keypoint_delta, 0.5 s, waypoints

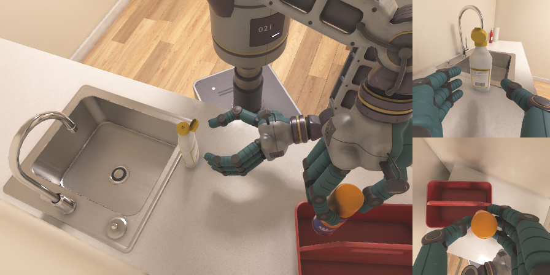R 225 652 206, -6 94 -35, -100 -5 6, 51, tips 0 -37 231, 37 29 233, 0 42 236, -37 29 233. L -51 862 477, -97 23 1, 1 0 100, 109, tips 0 70 231, 37 -67 234, 0 -67 234, -37 -67 234. Camera 968, -8 86 50, 100 10 0

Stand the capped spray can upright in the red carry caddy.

R510499502486499498517501496t500509497i500501500m500486497r500499499 L493502501499499505500499496t500500500i500500500m500500500r500500500
